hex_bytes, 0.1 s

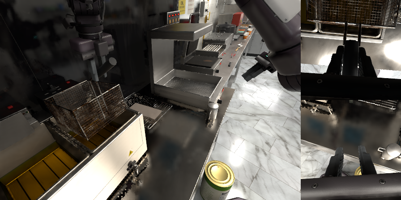R 426 312 616, -66 75 11, 20 3 98, 26. L -181 183 440, -10 99 7, 57 0 82, 24. Camera 720, -4 55 83, 100 7 0

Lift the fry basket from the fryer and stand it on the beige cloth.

804800805800800800C428657FD77E800800800FC7
